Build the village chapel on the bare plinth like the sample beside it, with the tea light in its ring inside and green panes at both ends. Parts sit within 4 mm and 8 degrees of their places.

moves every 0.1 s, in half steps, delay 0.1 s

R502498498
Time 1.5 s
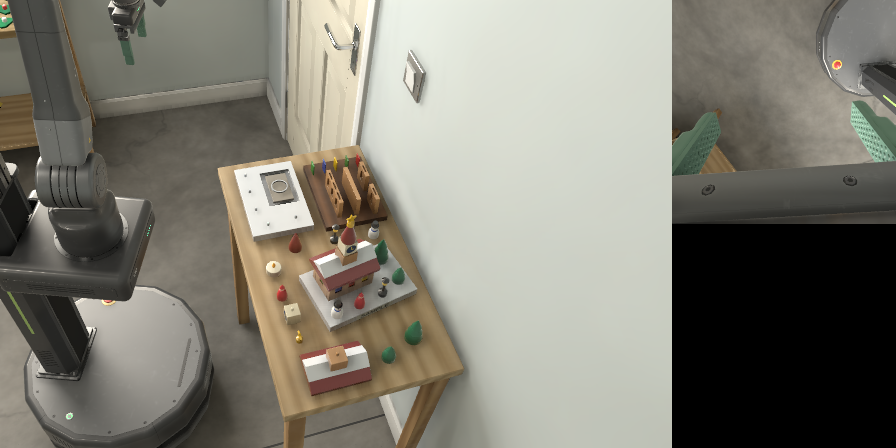C550 R394747590500600500494500400110e380647508

B501498505
R500500498 B505492518
B510485535
B514478549
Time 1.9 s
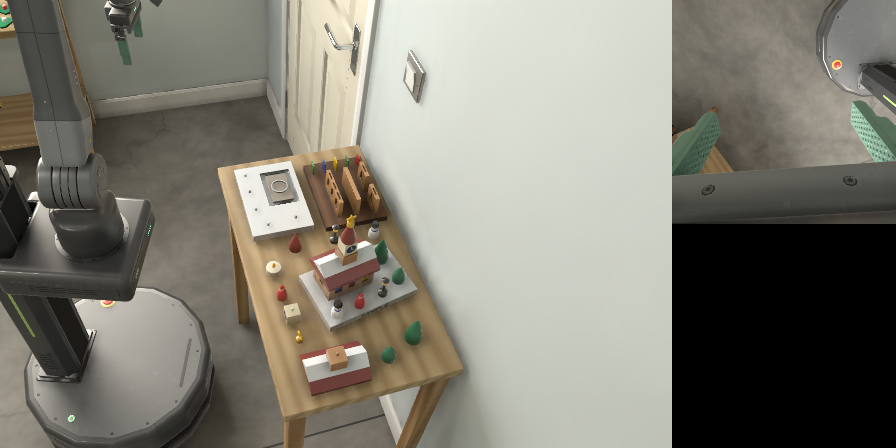C550 R389747588500600500499500400110e381647505

B517474559
B519472565
B519473565
B517475559
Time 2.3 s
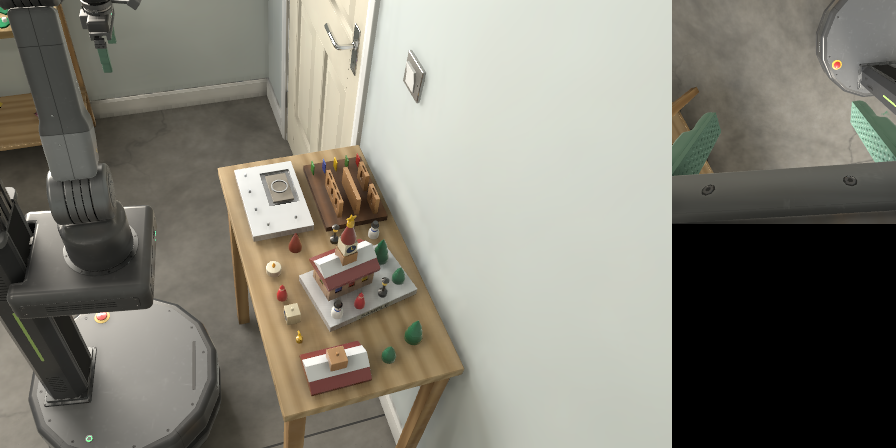C550 R378747580500600500516500401110e382647498

B513479549
B509485535
B505493518
hold
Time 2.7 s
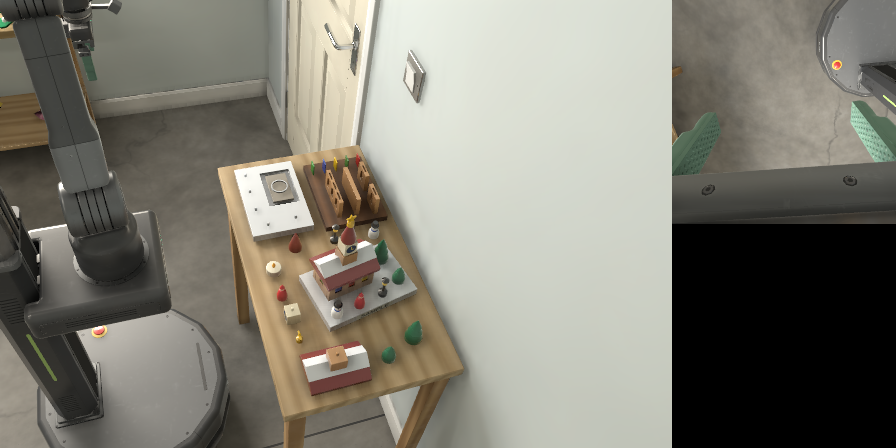C550 R369747572500600500529500404110e385647491

hold
hold
hold
R506498494500500500460
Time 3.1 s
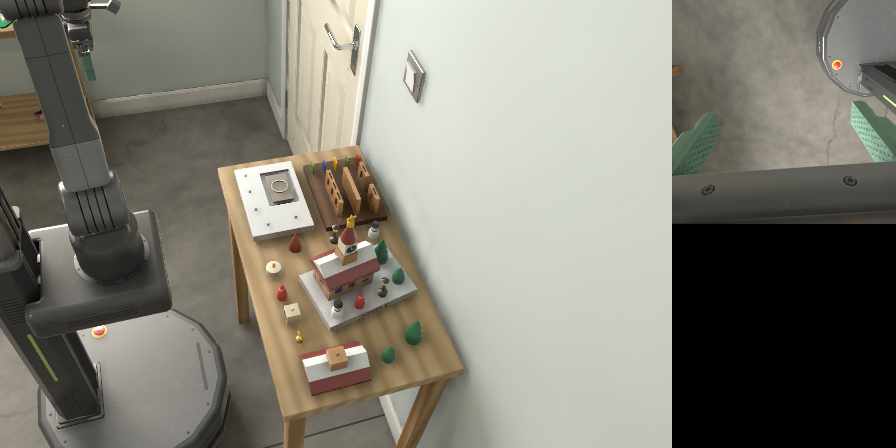C550 R369747572500600500529500404110e385647491

R520498478
R539500459
R557498439
R572498424
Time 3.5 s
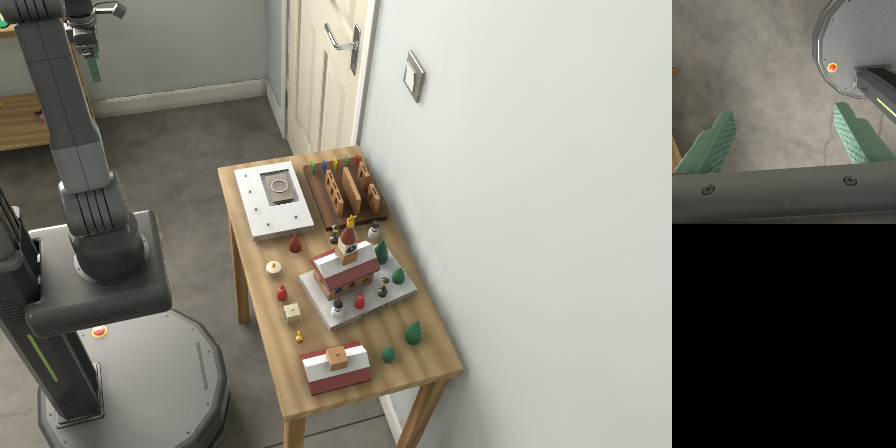C550 R377747564500600500529500404070e389645483

R580498416
R580500416
R580500416
R582500413
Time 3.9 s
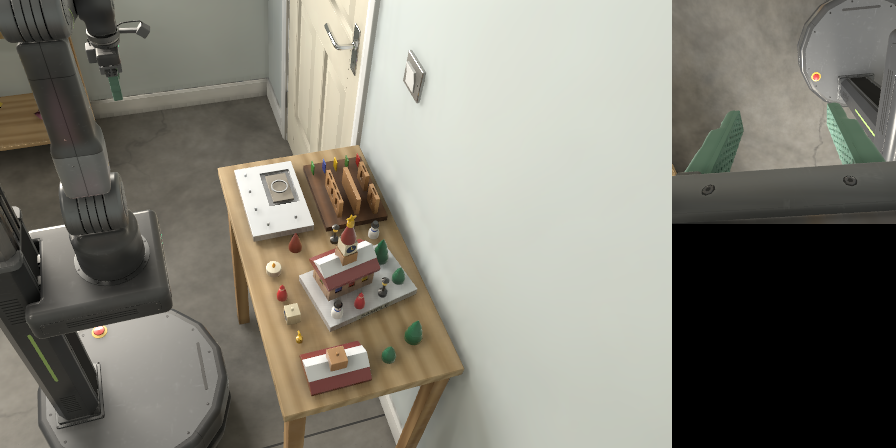C550 R394747546500600500529500404070e396643465

R582500413
R582498413
R582498415
R582500415
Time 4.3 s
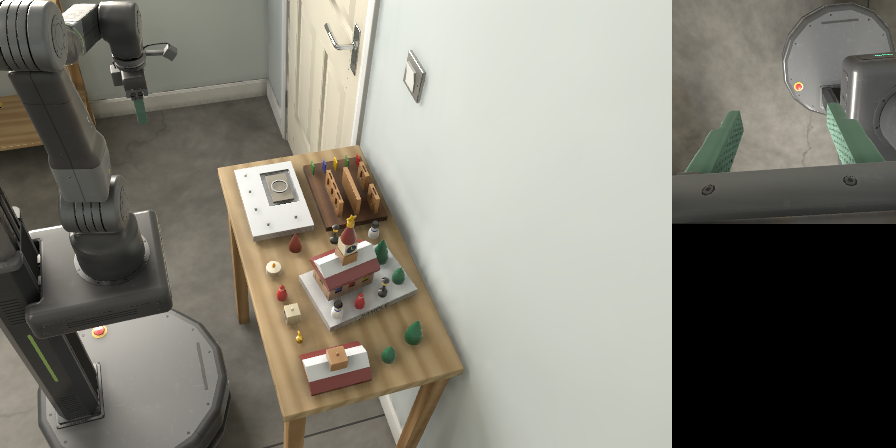C550 R412747527500600500529501404070e397644447

R582500415
R582500415
R582500415
R582498415
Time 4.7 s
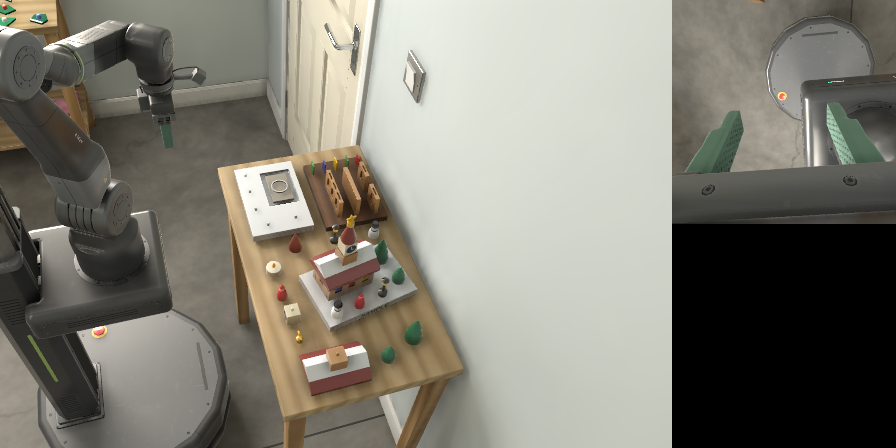C550 R427747511499600501529501404070e391646439

R578498418
R574500424
R561500439
R545500456
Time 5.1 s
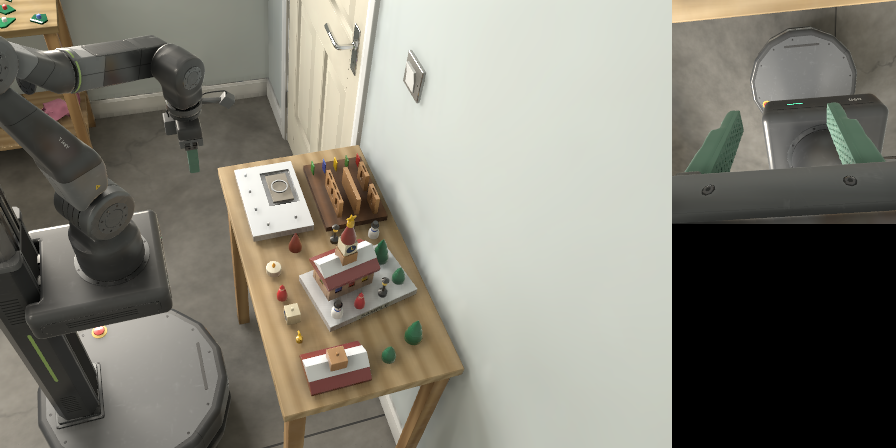C550 R445747493500600501529501404070e379646444

R524498478
R510498493
hold
R502500500500500500500
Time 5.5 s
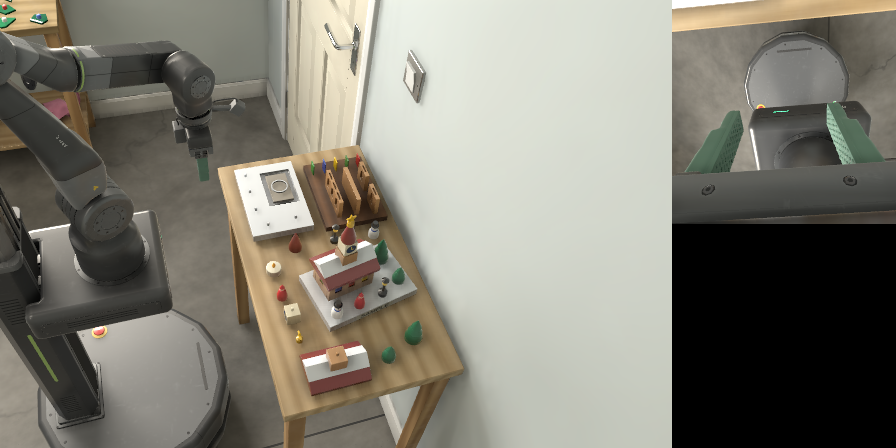C550 R448747490500600500529500404070e378646446

hold
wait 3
R500500502
hold
R502500502
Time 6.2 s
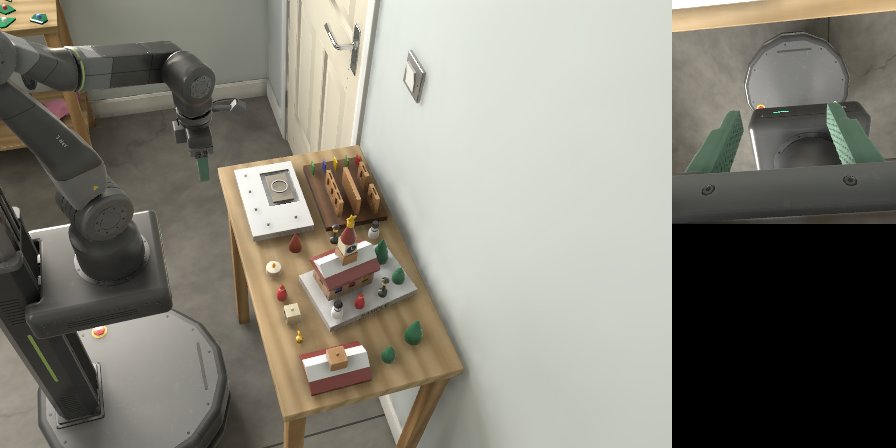C550 R448747490500600500529500404070e378646446

hold
hold
hold
R514520495500500500483
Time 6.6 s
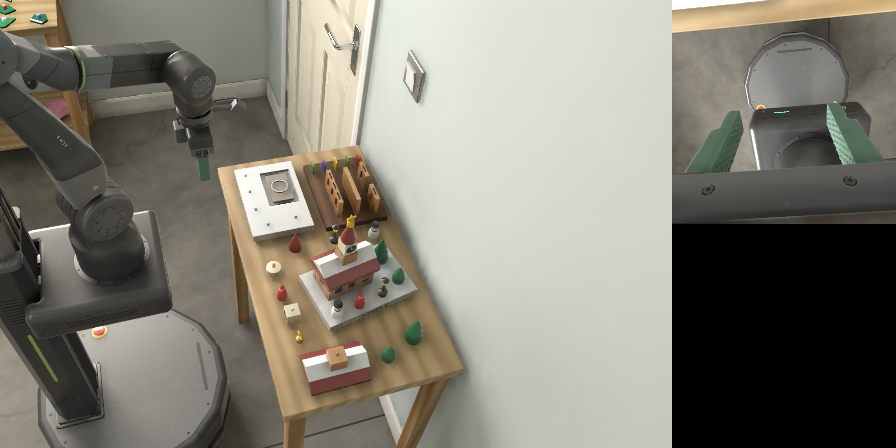C550 R448747490500600500529500404070e379646446

R529544488
R547566480
R554582476
R560590475
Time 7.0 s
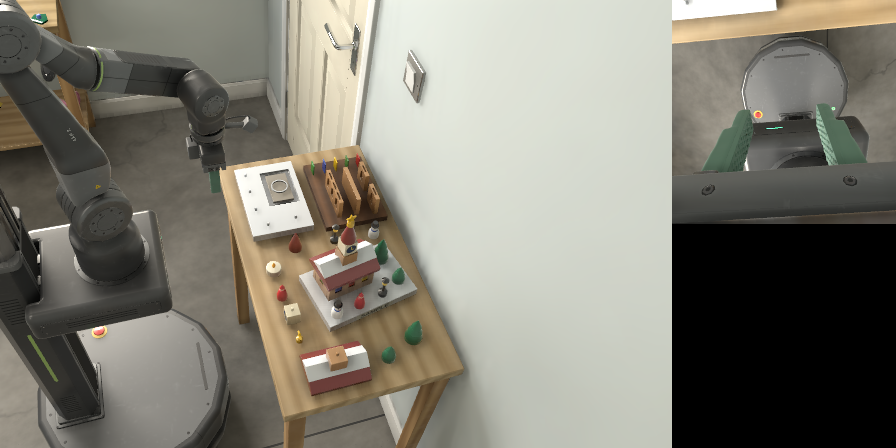C550 R457760486500600500529500404053e391643459

R562592473
R562592473
R562592471
R564592473
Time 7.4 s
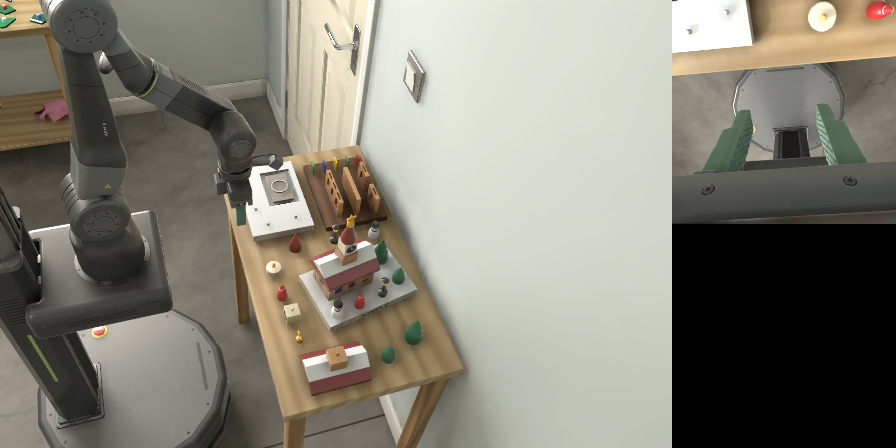C550 R470781480499600500529501404053e419646474

R562590473
R560588473
R556582476
R545566480
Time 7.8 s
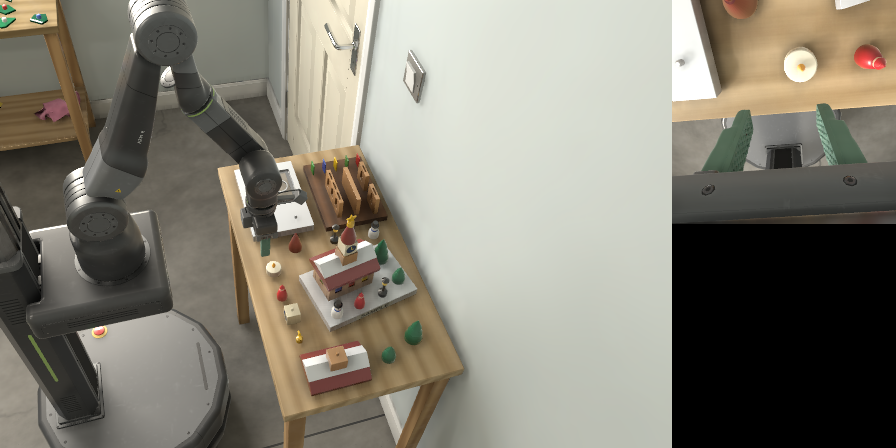C550 R484800475499600500529500404053e447657480

R529546486
R513522493
R504506498
hold
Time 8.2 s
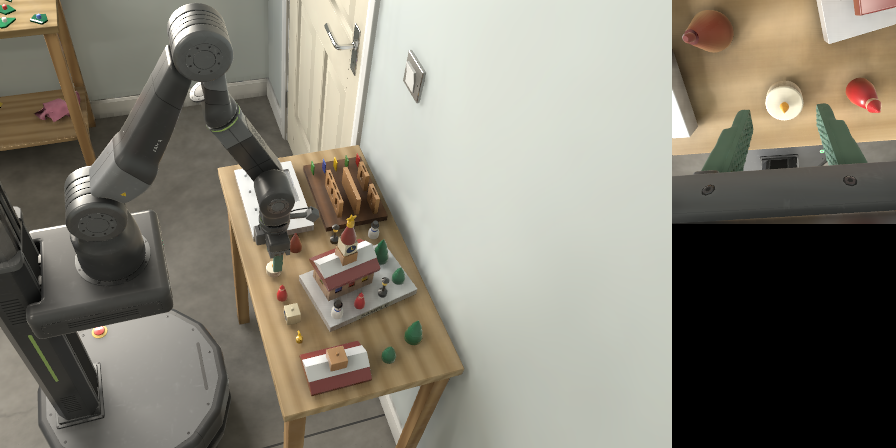C550 R488807473500600500529500404053e455662480

hold
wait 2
R498496500
R496496500
hold
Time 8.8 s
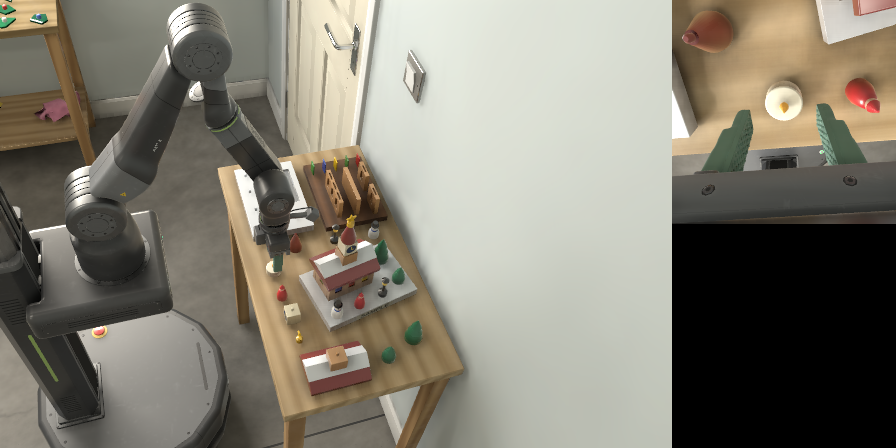C550 R488807473500600500529500404053e455662480

hold
hold
R498526498
R496550498
R496550498
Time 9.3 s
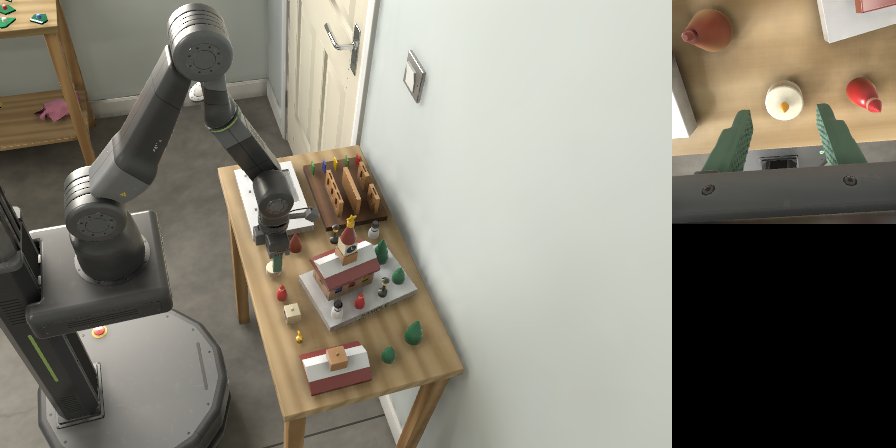C550 R487809473500600500529500404053e457663481

R498534500
R498516500
R498504500
hold
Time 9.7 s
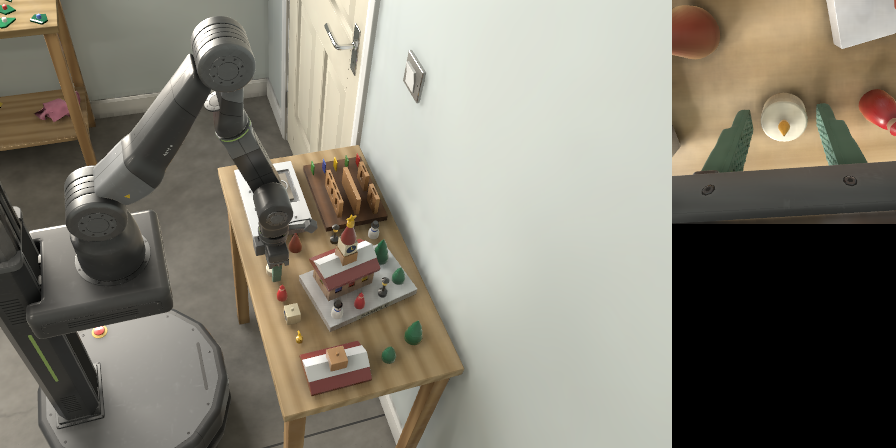C550 R487817473500600500529500404053e464669483

R498498498500500500496
hold
R500500500500500500496
hold
R498498500500500500496
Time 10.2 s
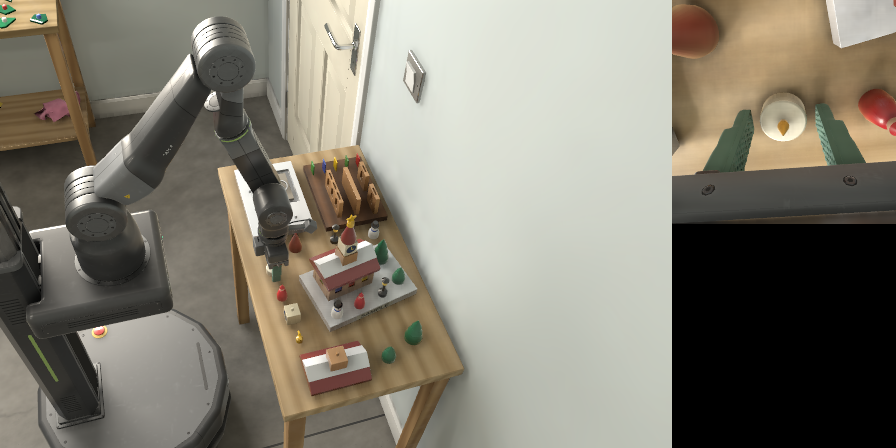C550 R487817472500600500529500404049e465669483

hold
R498498500500500500496
hold
R498500500500500500496
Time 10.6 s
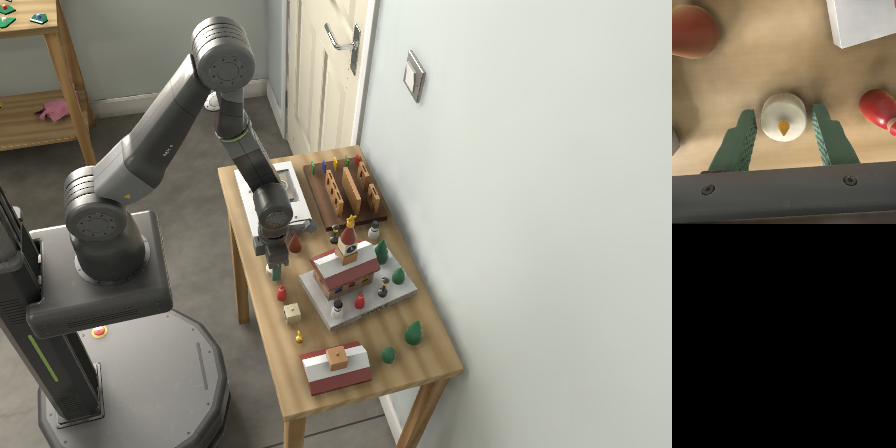C550 R487817473500600500529500404045e465669483

hold
R498498498500500500496
hold
hold
R498500500500500500496
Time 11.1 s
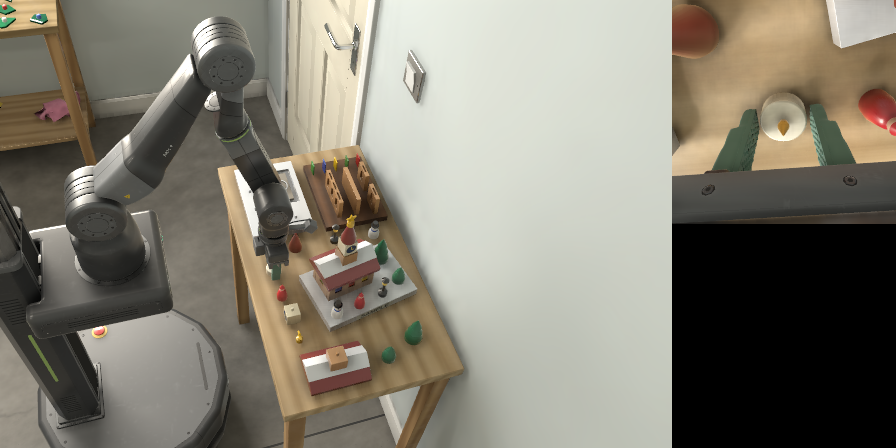C550 R487817472500600500529500404041e465669483

hold
R500500500500500500496
hold
R498498500500500500496
hold
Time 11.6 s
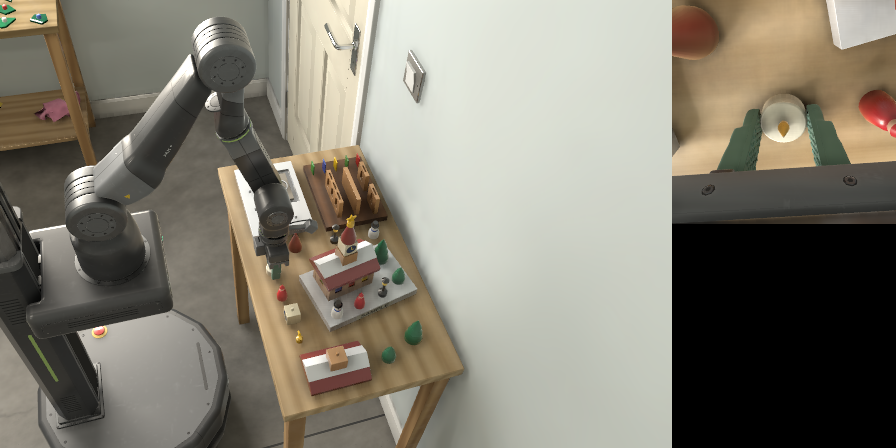C550 R487817472499600500529500404036e465669483

R498498500500500498496
hold
R498500500500500500496
R498496500500500500505
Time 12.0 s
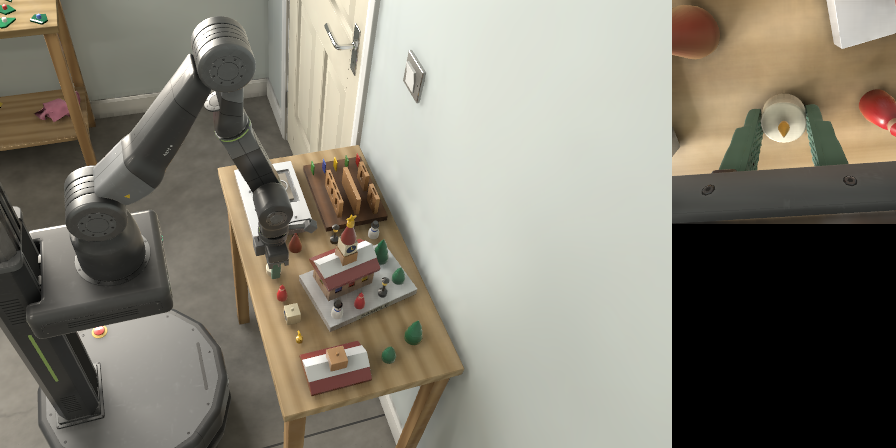C550 R487817473500600500529500404035e465669483

R499476508
R498456522
R498454554
R501462586
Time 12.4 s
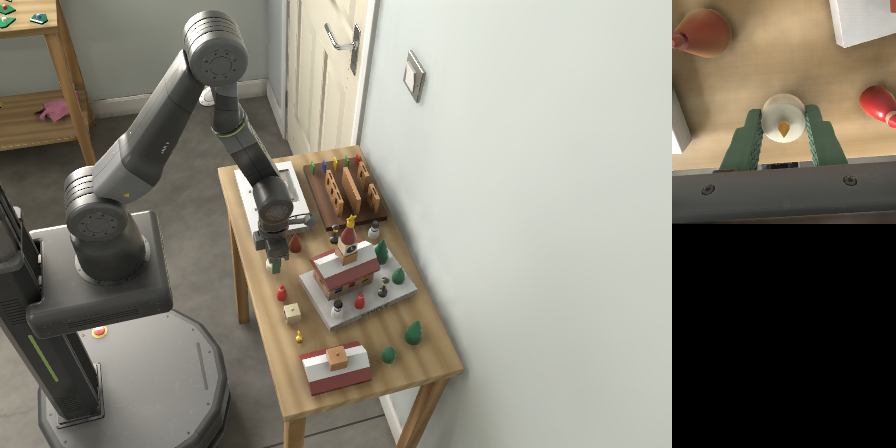C550 R487811476500600500529500404035e457664485

R502474604
R499484610
R501488612
R501490610
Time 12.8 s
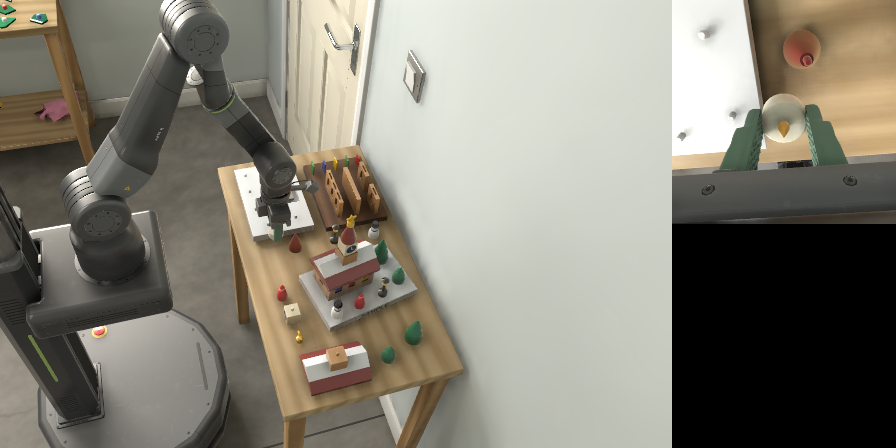C550 R487806499500600499529499404035e449663497

R499490610502498502500
R499490610
R500496606
R502502598
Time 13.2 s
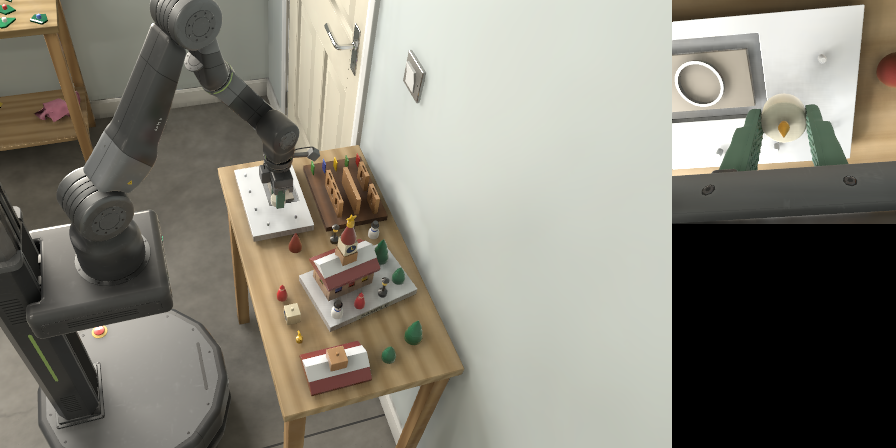C550 R488804524500600500530500405035e445665509

R500514572
R499520544
R500514520
hold
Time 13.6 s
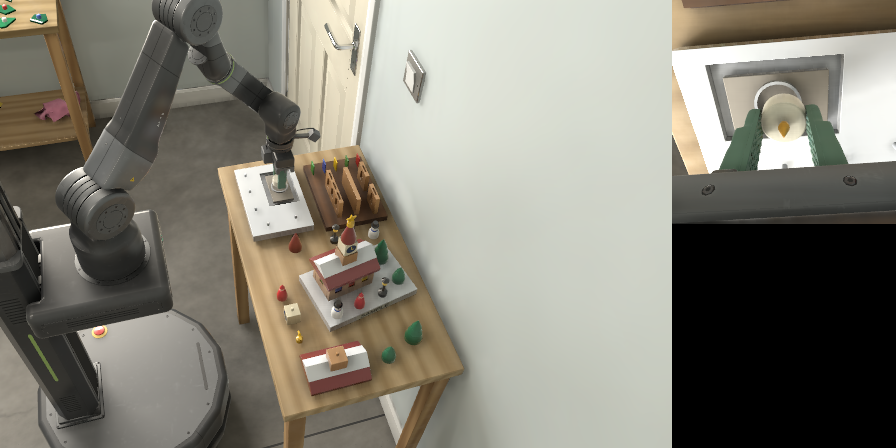C550 R488807538499600500530500405035e445670516

hold
hold
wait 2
R498500496
hold
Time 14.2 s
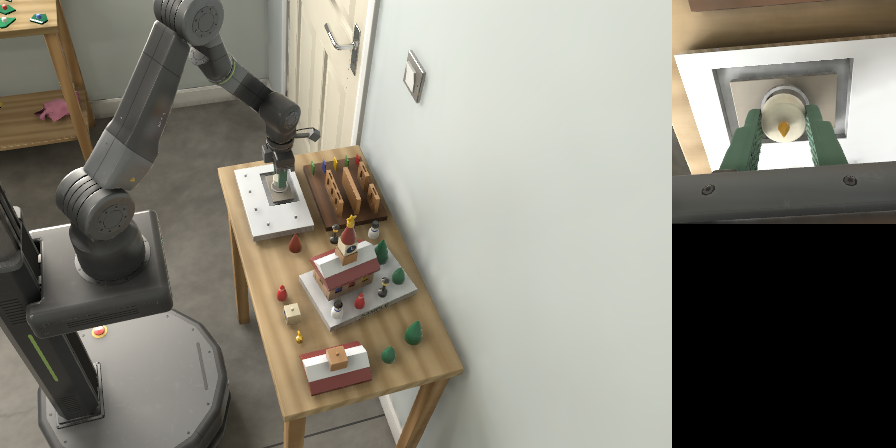C550 R488807539499600500530500405035e445670516

R500498496
hold
hold
hold
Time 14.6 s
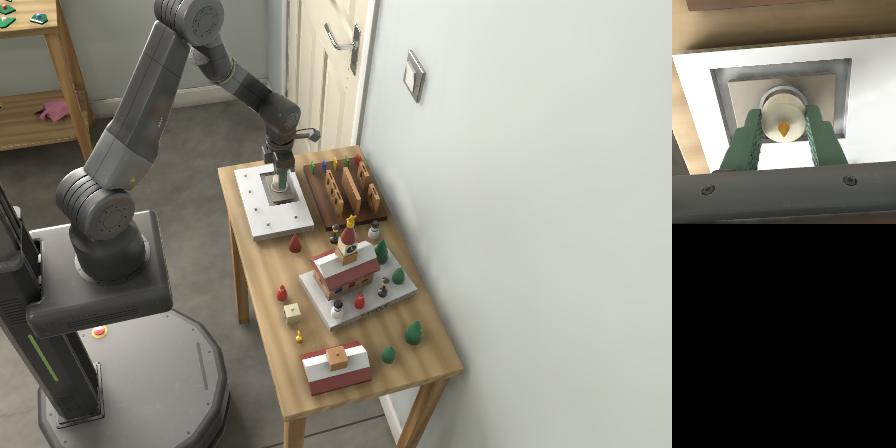C550 R488807538499600500530500405035e445670516

R498504498
R498508496
R498510496
R498508498
R498506498
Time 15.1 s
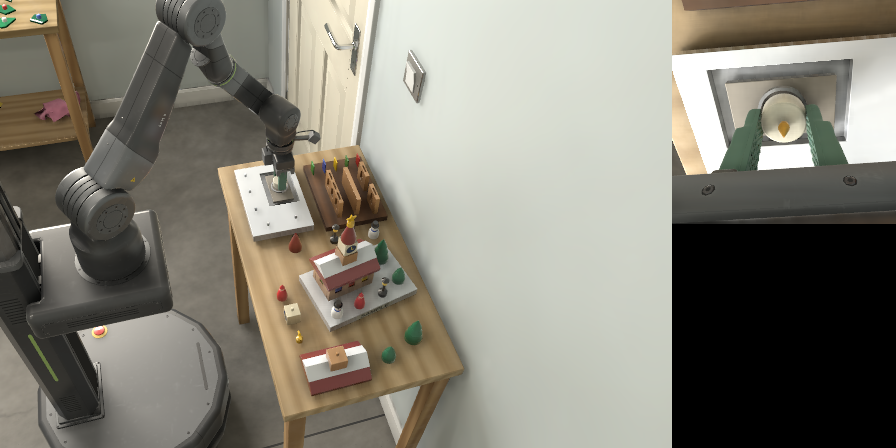C550 R488810538499600500530500405035e446671517

R498506498
R498506498
R500506498
hold
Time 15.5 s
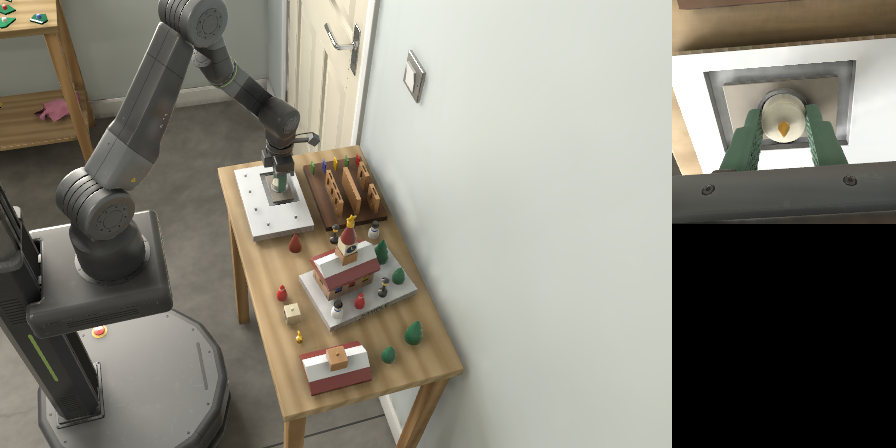C550 R487811538499600500530500405035e447672518

hold
hold
R498498498500500498513
hold
hold
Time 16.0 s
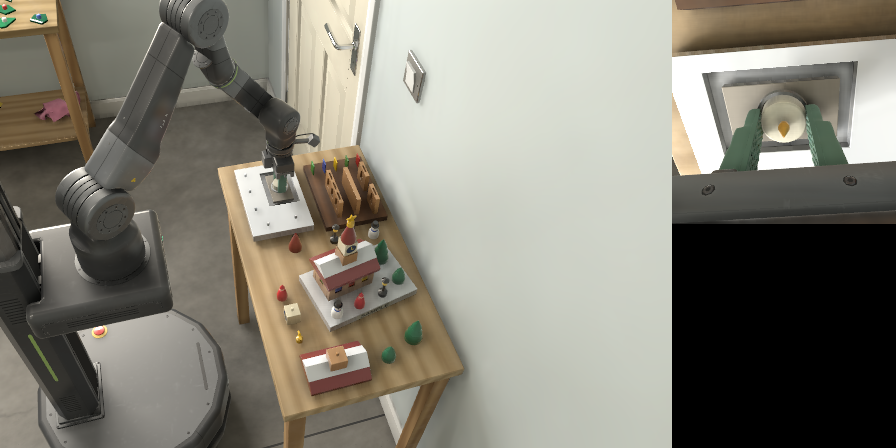C550 R488812538500600500530500405035e447672518

hold
hold
hold
R500484498
R500460498
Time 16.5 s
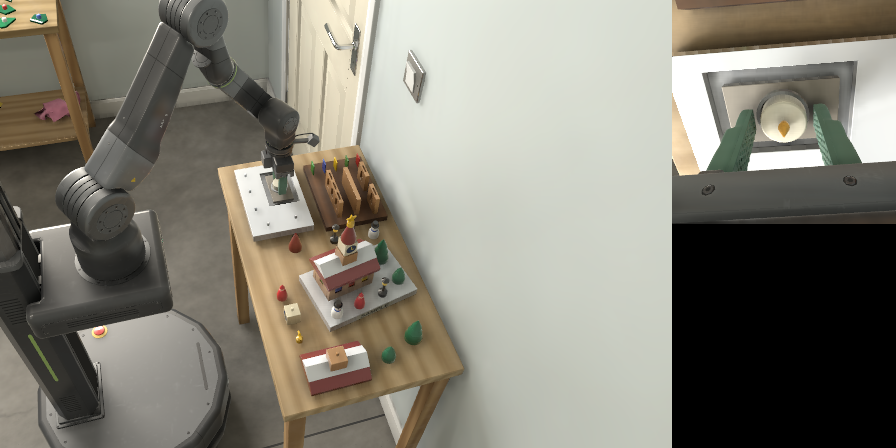C550 R487811538500600500530500405048e446671517

R508434495500492500496
R522416494500476500500
R545426490500452500496
R573452484500430500500
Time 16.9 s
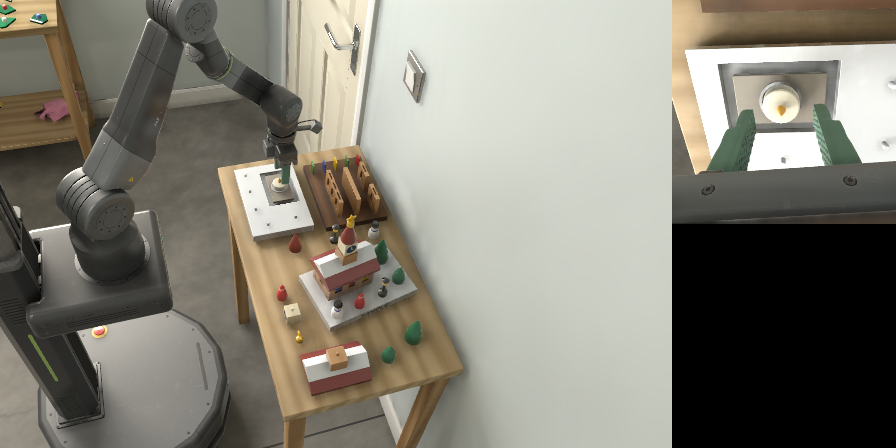C550 R490799538500600500538500408048e442665511

R587480481500418500500
R587498483500412500496
R581508484500410500500
R581510484500410500496
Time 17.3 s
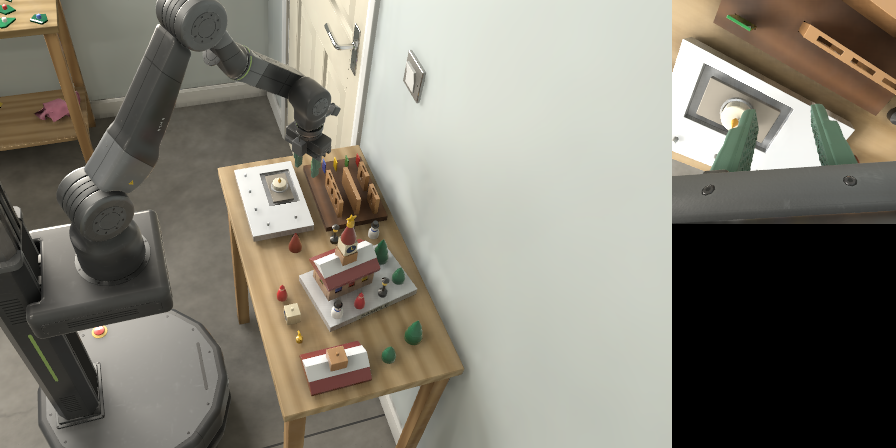C550 R510793534499600500588501452041e452669507

R583510484500414498496
R589512481502418498500
R583512482502432500496
R567510485500456500500
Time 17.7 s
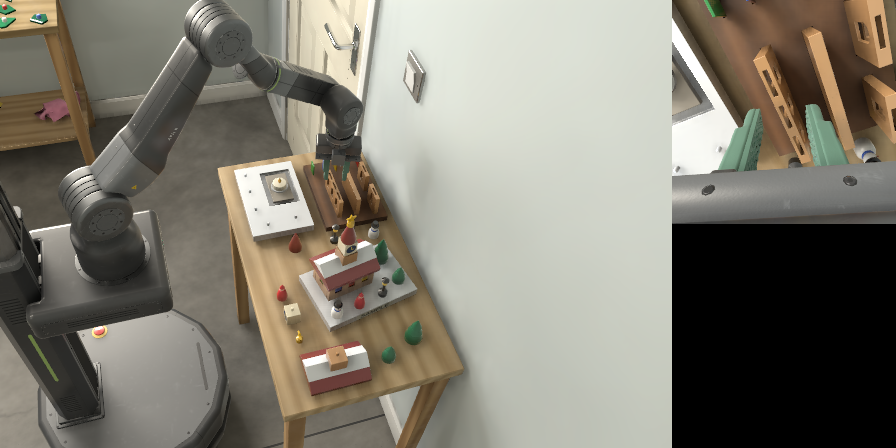C550 R529796531499600500599501513032e464678506

R541504491500476498496
R516500497
R502498500500498498496
hold
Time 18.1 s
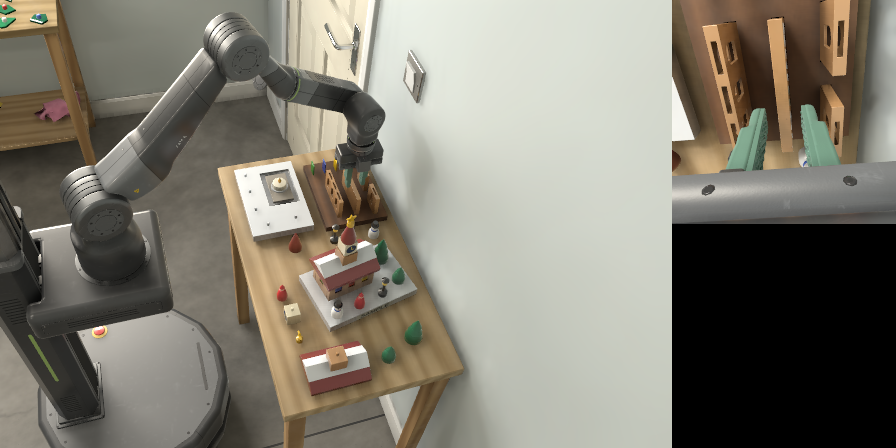C550 R537797529499600500596501529028e467681506

hold
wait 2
R496498500
hold
hold
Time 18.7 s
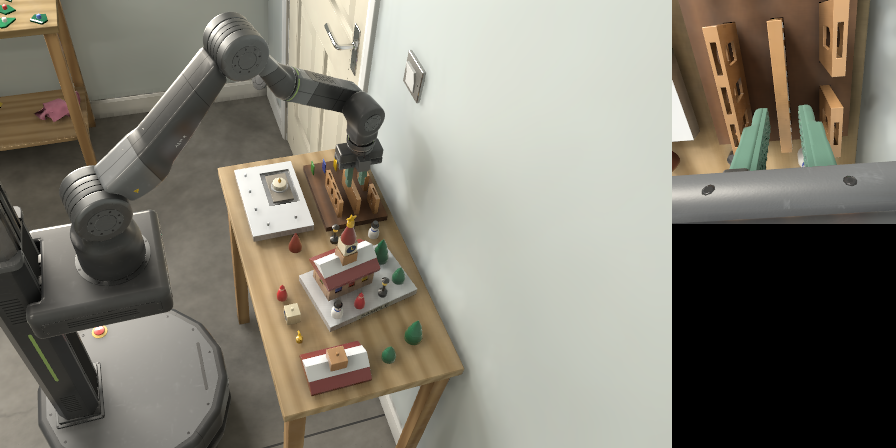C550 R536797529500600500596500529024e467681506

hold
R498518498
R496536500
R498538500
R498526498
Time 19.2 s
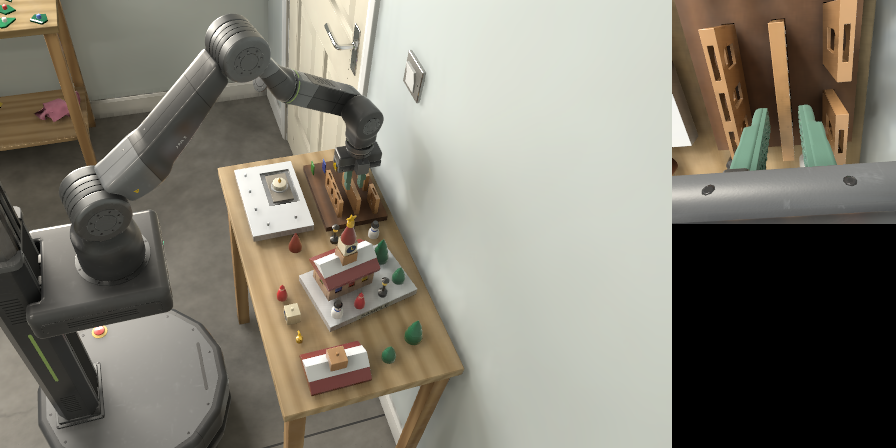C550 R536801530500600500596500529024e468683507

R498514498
hold
hold
R498498498500500500483
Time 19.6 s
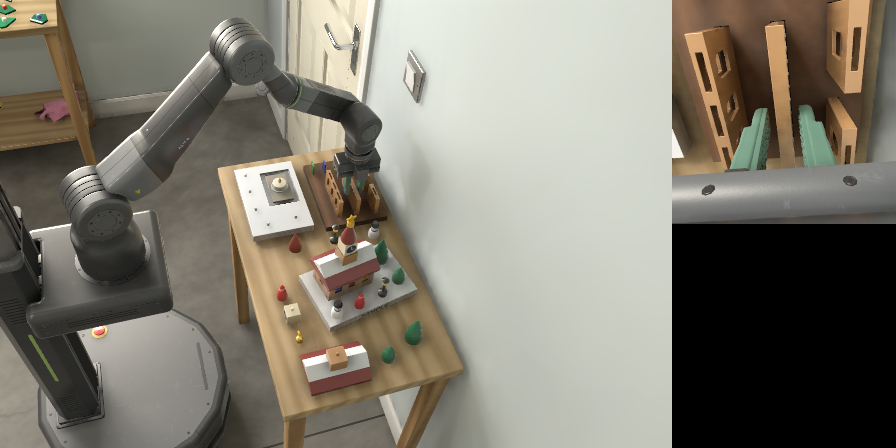C550 R536805530500600500596500529024e470685508

hold
hold
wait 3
R500494498
R500472498
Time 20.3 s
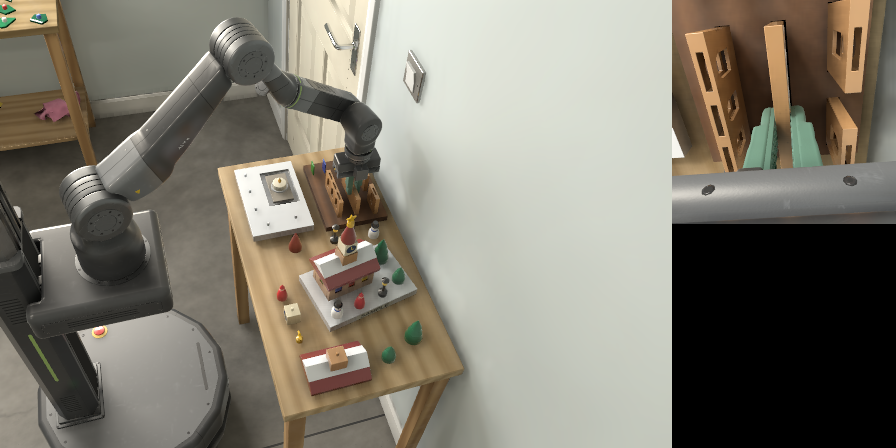C550 R536805530500600500596500529010e470685508

R498446498
R496420500
R492404501
R472410504
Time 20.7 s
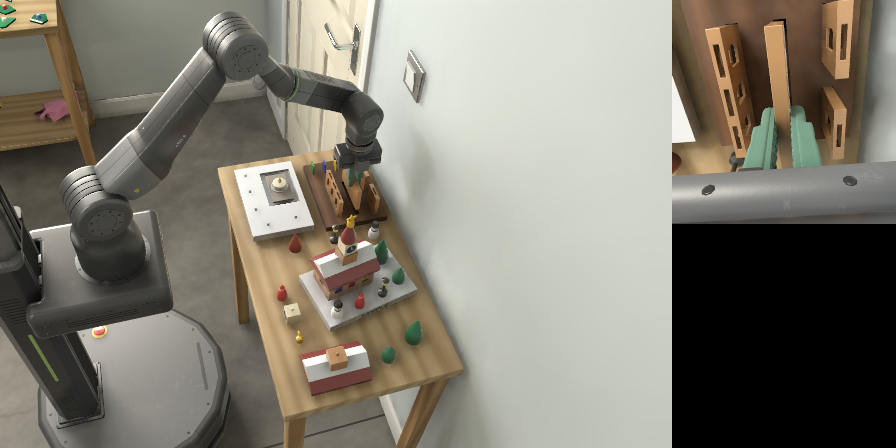C550 R536795530500600500596500529010e466680506

R449432510
R421468514
R403500520
R395522520
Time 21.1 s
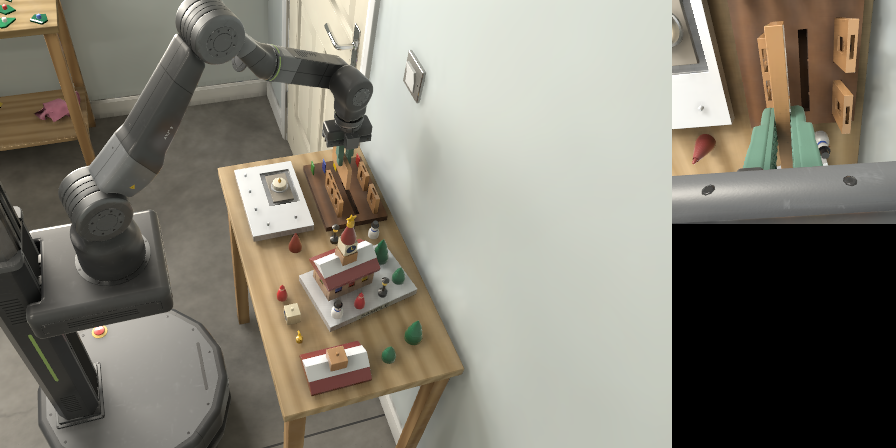C550 R523781532500600500596500529010e452667503

R397536520
R409548517
R425556514
R450554508
